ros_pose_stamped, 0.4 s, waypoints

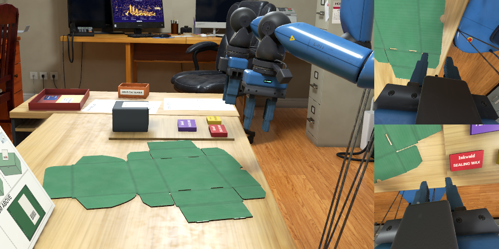R 411 -190 138, 14 3 -99, 17 -98 0, 34. L 348 85 135, 13 2 -99, -98 -17 -13, 34. Base. Camera 428 1170 421, 7 -96 -26, -100 -8 2
right_pose: {position: {x: 0.4105, y: -0.1898, z: 0.1380}, orientation: {x: -0.994, y: -0.087, z: -0.069, w: 0.007}}
right_gripper: {position: 0.0342}
left_pose: {position: {x: 0.3478, y: 0.0847, z: 0.1354}, orientation: {x: -0.763, y: 0.643, z: -0.040, w: 0.050}}
left_gripper: {position: 0.0341}
base: {forward: 0.0000, left: 0.0000, turn_left: 0.000}

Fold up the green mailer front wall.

right_pose: {position: {x: 0.4090, y: -0.1901, z: 0.1387}, orientation: {x: -0.994, y: -0.086, z: -0.071, w: 0.007}}
left_pose: {position: {x: 0.3465, y: 0.0846, z: 0.1365}, orientation: {x: -0.763, y: 0.643, z: -0.040, w: 0.049}}
base: {forward: 0.0345, left: 0.0323, turn_left: 0.128}
